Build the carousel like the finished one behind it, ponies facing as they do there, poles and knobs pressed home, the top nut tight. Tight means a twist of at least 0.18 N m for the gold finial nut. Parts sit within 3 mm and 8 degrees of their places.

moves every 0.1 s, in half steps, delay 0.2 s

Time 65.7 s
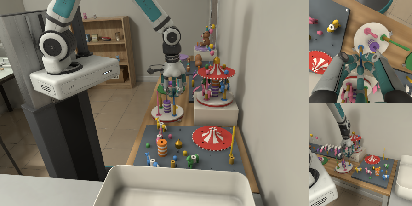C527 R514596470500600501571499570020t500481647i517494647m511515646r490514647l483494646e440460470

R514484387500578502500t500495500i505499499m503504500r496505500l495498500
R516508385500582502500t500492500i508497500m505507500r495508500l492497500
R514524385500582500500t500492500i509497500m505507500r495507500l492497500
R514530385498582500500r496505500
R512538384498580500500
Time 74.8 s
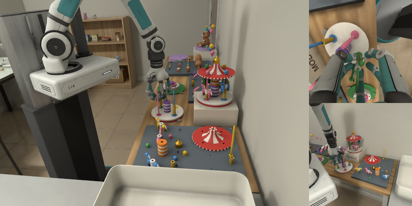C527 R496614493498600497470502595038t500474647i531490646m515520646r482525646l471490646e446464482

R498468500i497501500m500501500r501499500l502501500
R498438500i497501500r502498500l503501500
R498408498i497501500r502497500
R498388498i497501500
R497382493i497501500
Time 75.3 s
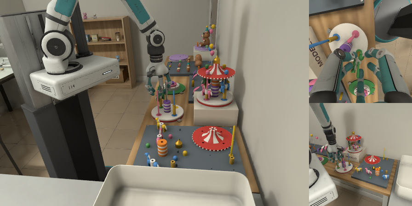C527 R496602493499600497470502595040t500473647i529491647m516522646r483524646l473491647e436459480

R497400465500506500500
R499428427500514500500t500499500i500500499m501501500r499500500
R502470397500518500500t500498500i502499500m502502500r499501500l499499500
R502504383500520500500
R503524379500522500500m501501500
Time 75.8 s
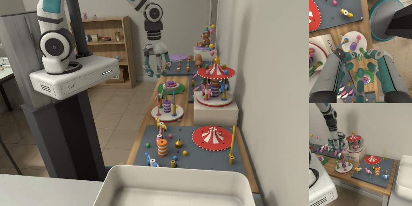C527 R496581479499600498477502597040t500472647i527491646m516523646r483523647l473491647e419453473

R501530379500522500500l499500500
R501534379500522498500
R500540381498522498500
R502546383498520498500
R502550385498520500500
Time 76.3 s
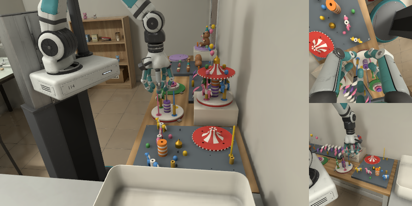C527 R497589448499600500497500600042t500471647i528491647m517524646r483523647l472491647e426455465

R499554387498520500500
R499556389498520498500
R500556393500518498500
R501554401500518498500
R499542425498514500500
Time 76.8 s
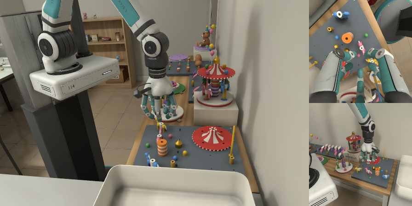C527 R498601421500600500514500599042t500471647i528491647m517524646r483523647l472491647e437461453

R497526451498510500500
R498512475
hold
R498500500
hold
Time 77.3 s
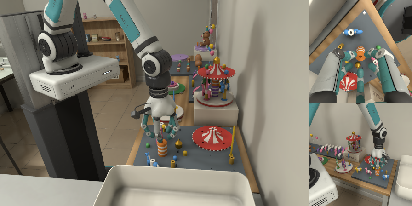C527 R498609406500600500523500597042t500471647i528491647m517524646r483523647l472491647e444468442

hold
R498508502
R496520501
R496530501
R498534500t500501500i499501500r501499500l502501500
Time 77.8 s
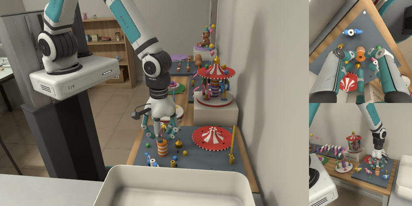C527 R498611407500600500523500597042t500471647i528491647m517524646r483523647l472491647e445469441

R498530500t500505500i496502500m498497500r503496500l505502500
R498520500i495502500m497497500l505502500
R496510499t500505500i495502500m497497500r503496500l506502500
Rt500505500i495501500m497496500r503496500l506502500
Rt500505500i495501500r503496500l506502500
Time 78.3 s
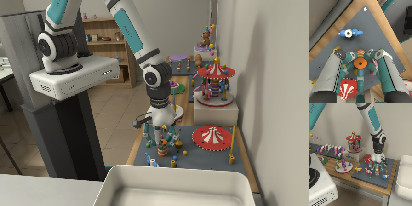C527 R498618407500600500523500597034t500475647i524492647m515521646r485520647l477493647e448472439

Rt500500499i495502500m497496501r500499500l506502500
Rt500502499i497501499m499498499r502497498l503501498
R498488500t500506497i493502496m496494497r505493496l507502496
R498470502t500510496i489504494m494491494r508489494l512504493
R499442520t500510496i487504493m493490494r508488494l513504493
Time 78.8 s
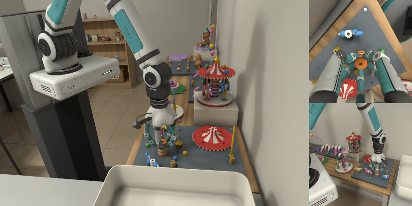C527 R498618406500600500523500597030t500477647i522493647m514519647r487519647l480494647e448472439

R501420545500502500500m493490494
R506410566r507489494
R508410580500502500500
R509414588500502500500
R508416592
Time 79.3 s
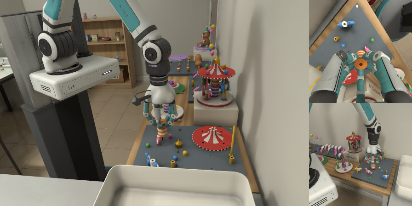C527 R499598419500600499524501597028t500478647i521493647m513519646r487518647l481494647e437461452

R507422596502502500500
R509428601502504500500
R510438607
R511450613502502500500
R510466619502504500500
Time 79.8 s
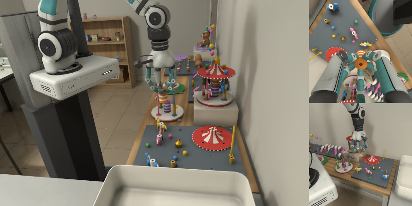C527 R502578446500600499527501596028t500478647i521493647m513519646r487518647l481494647e423454465

R512480621
R512490619502502500500
R511498611502502500500
R508506582
R505510549502502498500m494490494r506488493l512505493
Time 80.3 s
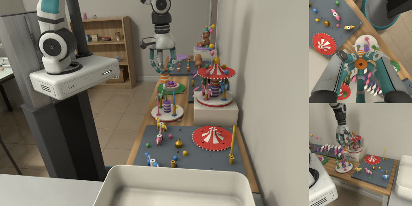C527 R505573477500600499529501596028t500478647i521493647m513519646r487518647l481494647e421453472

R501508520t500508496i490503495m495492495r505490494l510504494
Rt500506497i492503496m496493496r504491496l508503496
R500500500502500500500
hold
Rt500507497
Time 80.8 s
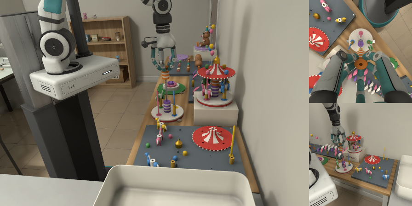C527 R506575484500600500530500595029t500478647i521493647m513519646r487518647l480494647e423454474

R498504500498500502500
R498512498
R500516498498500502500
R498516498
R498510500
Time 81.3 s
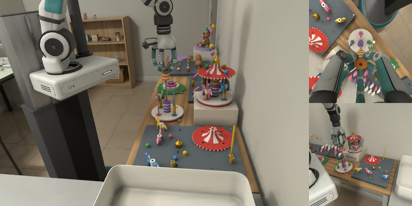C527 R506577484499600498530502595029t500478647i521493647m513519646r487518647l480494647e425454474

hold
hold
R496510499
R496524499
R498546500
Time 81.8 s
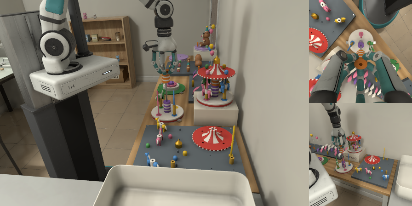C527 R506580484499600498530502595029t500478647i521493647m513519646r487518647l480494647e427455474

R500562500
R498570500
R498570500
R498560500i491503495l509505495
R498548500t500506498i493502497m497494498r504494497l507504497
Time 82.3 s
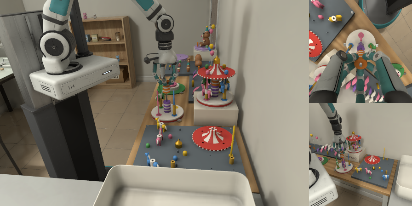C527 R506596484498600498530502595029t500478647i521493647m513518646r487518647l480493647e438459476

R498532500t500502499i498501499m499498499r501498499l502501499
R498520500t500499500i501500500m500501500r499500500l500499500
R498508500r499500500l499500500
Rt500499500i501500500m500501500r499501500l499500500
Rm501501500l499500500
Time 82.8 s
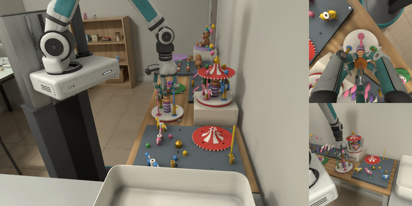C527 R507604484499600498530502595031t500476647i523492647m514519646r486519647l480493647e444462476

Rt500497500i503499500m502503500r498503500l497499500
Rt500495500i505499500m503504500r497504500l494498500
Rt500496499l495499499
Rt500498499i502499499m501501500
R498496500r500501500
R498482500l499500500
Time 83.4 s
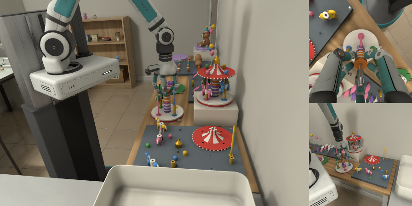C527 R507604484499600498530502595041t500471647i527491647m516523646r483523647l474491647e444462476

R498462500
R499430496
R502402490500498500500
R512388474500496500500
R526394451500494500500t500501500m500499500r501498499l501500500
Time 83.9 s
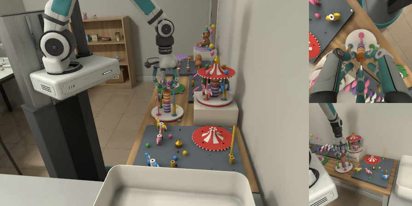C527 R507591483499600498529502596041t500472646i527491646m516523646r483523647l474491646e434458475

R542418426500492500500t500505500i497501500m498496500r503495499l505501500
R553446407500490502500t500508500i493503500m496494500r505492499l508502500
R561470396500488502500t500510500i490504500m494491500r506492500l510503500
R564484390500488500500t500504500i491503500m497496500r503497500l505502500
R562488390500488498500t500504500i496501500m497496500r503496500l505502500
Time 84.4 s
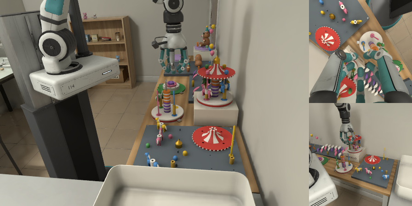C527 R517572466499600499523501597030t500477646i523492646m514519646r487518646l478493647e430456470

R562488390500488498500t500501500m499499500r501499500l502501500
R562490390500486498500t500505498i496501497m496494497r504494497l507502497
R561490392498486500500t500501500i499500500m499499500r500499500l501500500
R561490392498488500500t500502499i497501499m497497498r502497498l504502498
R561490392500488498500t500506497i491503496m494492495r506492495l510503495
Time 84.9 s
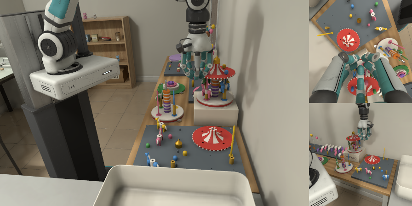C527 R536569434499600500510500600015t500484645i515495645m509512645r491512645l486495645e447465458

R561494392500488498500t500500501i501500501m500501501r499501501l498500501
R561500394500488498500t500500501i500501500m500500501r500500501l500500501
R556526401500488498500t500499501i501500501m500501501r499501501l499500501
R548552414498490498500t500499501i502499502m502502502r498502502l497499502
R529582446498494498500m502502501l497499501
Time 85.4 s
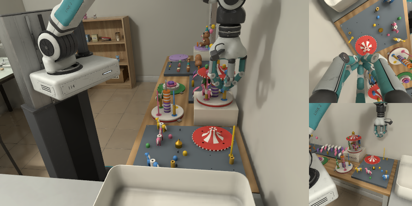C527 R553570405499600501498499600013t500485646i514496645m508511645r492511645l488496646e462482444

R511594479
R500578498
R497550504r500501500
R498522502
hold
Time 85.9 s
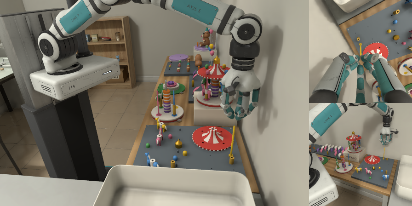C527 R557590398500600500495500600017t500484647i515495647m510513646r490513647l485495647e469494439

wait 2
R496498499
R496500499
R496514499
R494532501
R494556501
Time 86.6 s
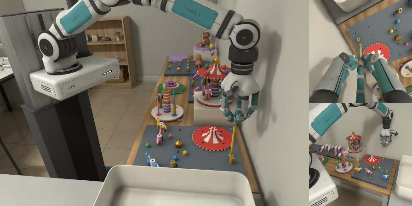C527 R557593398500600500496500600017t500484647i515495647m510513646r490513647l485495647e470495438

R496574499
R496586499
R498586500
R498574500
R498560500t500502500i498501500m499499500r501498500l502501500
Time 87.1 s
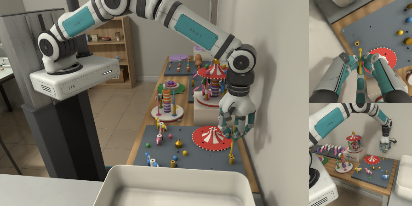C527 R557612398500600500496500600017t500484647i515495647m510513646r490513647l485495647e474504437

R496540501t500506500i495502500m497497500r503496500l505502500
R496522501
R498508500t500506500i494502500m497496500r503495500l505502500
Rt500506500i494502500m497496500r503495500l506502500
Rt500507499i493502500m497496500r504495499l506502500
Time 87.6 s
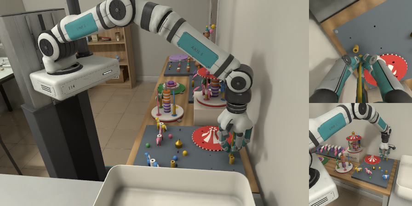C527 R557623398500600500496500600009t500489647i512496647m508511647r493510647l488497647e476510436

Rt500504499i492502501m496495499r505493501l508502501
Rt500502498i492502500m495493501l508502500
R496502501t500506496i490503496m494491498r506492497l509503496
R496502501t500512493i484506488m492489491r509488488l516505488
Rt500518490i477508482m488483483r513482482l523507481
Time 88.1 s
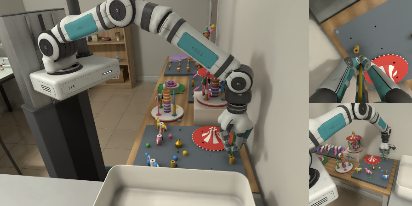C527 R557623398500600500496500600002t500491648i509497651m505508650r494507651l492497651e476510436

Rt500519489i475509480m487482481r514481480l525508480
Rt500517490i476508482m488482483r514481483
hold
R496490501i476507483r514482484l524506482
R496484501
R498478502
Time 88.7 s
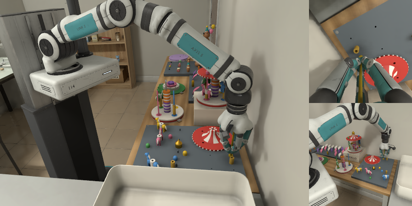C527 R557623398500600500496500600000t500493647i508498649m505508647r494506648l493498648e476509436

R498474502
R498464502
R495454503500498500500
R489442519500494500500t500517489i476506483r515483485l523508483
R480432539500490500500t500516491i480504487m491484489r513486488l521507486
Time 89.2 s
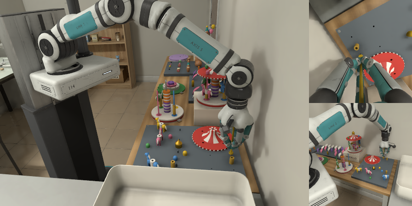C527 R557616398500600500495500600001t500493647i507498649m505507646r494506647l493497648e474505437

R468430566500482500500t500513492i483503489m492487491r511488490l518506488
R460432587500476500500l518507488
R456434598502472500500t500514492
R454438600502472500500t500515490i480504487m491485488r512486488l520506486
R452444600500470502500t500516490i478504486m489483487r514484487l522508485
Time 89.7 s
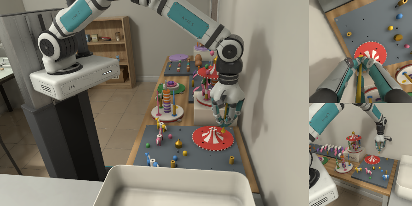C527 R551601412500600500483501599001t500492648i508498649m505507647r494507648l492498648e468488444

R452448604500470502500t500518488i477505484m488482485r515483485l524508482
R451456606502470500500l524507483
R451464608502470500500r514483486l524508483
R450476612502468502500
R450484614502468502500
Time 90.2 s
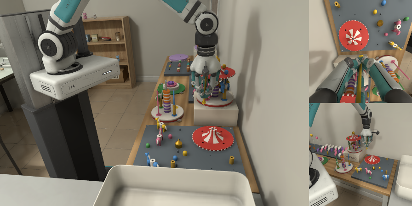C527 R538586442501600500455501589001t500493647i507498648m505507646r494507648l492498648e451468461

R448496613502468500500
R448506611500468500500
R449518609500470500500t500516490i481503488m490485489r512486489l522507485
R451532606502470500500t500517489i479503487m489484488r512485488l522508484
R457556593502474500500t500519488i478504486m488482486r513484487l525508482
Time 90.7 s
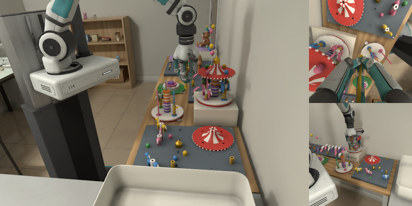C527 R525585472500600499430501572001t500493647i508498648m505507646r494507648l493498648e442461472

R466578574502480500500i477504485r513483486l524508482
R479596543502488500500
R492598515
R496578499
R496548497
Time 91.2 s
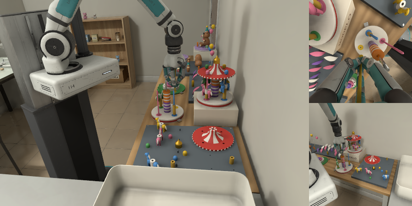C527 R517605492500600500419500558001t500493647i508497649m505507647r495507648l493498648e451467480

R496520499
R498504500
Rt500519487i478504486r512483487
hold
R498500500
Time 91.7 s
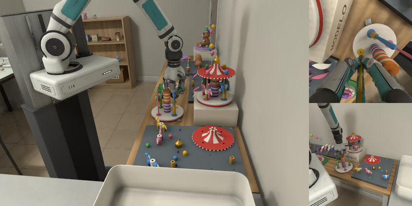C527 R517614491500600500419500558001t500493647i508497649m506507647r495507648l493498648e455470480

R502510498498500502500
R504518499495498503500
R502520500495498503500m486483485r511483487l525508481
R500516502498500502500
R497512504
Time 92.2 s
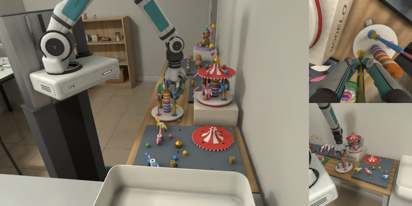C527 R518617491498600498418499557001t500494647i508497649m506507647r495508648l493499648e458473481

R496510501500500498500
R494510499503500496500t500520487i479504487r511484488l525508481
R494508497505500495500
R496504497
hold
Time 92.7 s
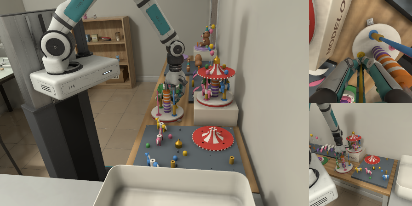C527 R517621492499600499418500558001t500494647i508497649m506508647r495508648l493499648e459474481

R496500499t500520486l524507483
hold
R496502499
R496512499
R496522499t500515490i484503491m489486489r508487491l519506487
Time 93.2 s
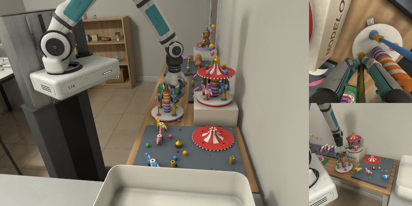C527 R517621491500600499418500558001t500494647i508498649m506508647r495508648l493499648e459474481

R496530499t500505497i494501497m496495497r502495497l507502496
R496536499t500499500i501500499m500500501r499500500l500499499
R494530499i501500499m500501500r499500500
Rt500499500r499500500l499500500
R494528499i500500499r499499499l500500499
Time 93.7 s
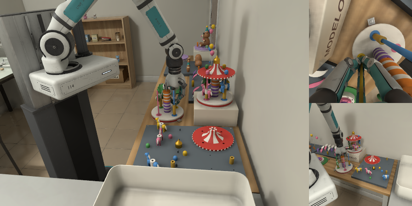C527 R518623491501600500418501558005t500493647i510497649m507509648r495510649l491499648e461476482

Rt500498499i502499499m500502499r498501499l499499499
Rt500494499i505498498m502505498r497502498l496498498
Rt500493499i505498498m504507498r497502498l496497498
Ri503499499
Rm502502500l498498500
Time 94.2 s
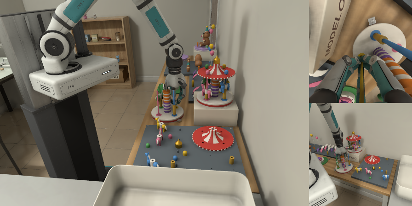C527 R518623492501600500418501558013t500487646i514496647m509513646r492512647l487497647e461476481

R492514497m499498501
R492500497
R494484499
R494464499m499498500
R496428497
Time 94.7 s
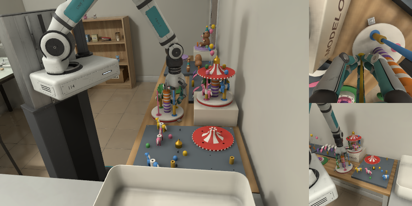C527 R517621492500600500418500558017t500484646i516495647m510514647r491513647l485495647e460475481

R498398498
R497378495
R496374489500504500500
R494386461500512500500
R491408428500522502500t500498500i501499500m501501500r499501500l498499500
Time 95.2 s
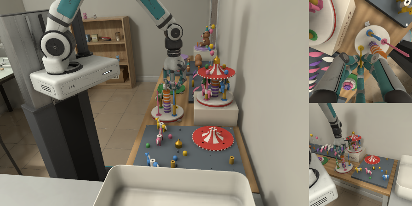C527 R517595490501600500419501559016t500484646i516495647m510513647r491513647l485495647e443462478

R487448399500532502500t500497500i503499500m502503500r498502500l497499500
R486486382500538500500
R483514374500538500500
R483528374500538500500
R485536376498540502500
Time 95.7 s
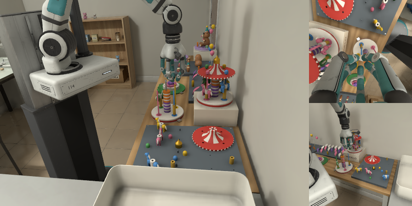C527 R514584464500600500439500579022t500481646i518494647m511515647r489515647l482494647e434458469

R485538376498540502500
R486542378498538500500
R484546380498536500500
R484550380498536500500
R484554382498536500500
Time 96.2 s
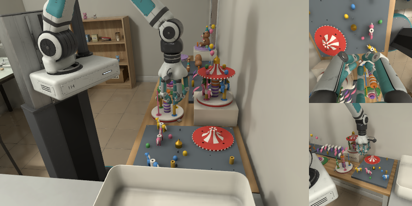C527 R511594435500600501467499594022t500481646i518494647m512516647r489515647l482494647e439461459

R486558384498536500500
R485558386498536500500
R487556389498536500500
R488552397498532498500
R490540424498524498500
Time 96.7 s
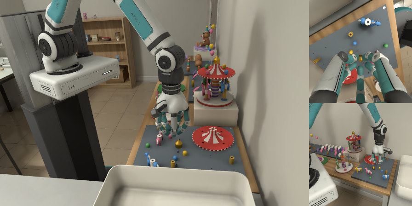C527 R507610401499600501503499600022t500481646i518494647m512516647r489515647l482494647e449473439

R492524450498516500500
R495510477
R497502493498502500500
hold
hold
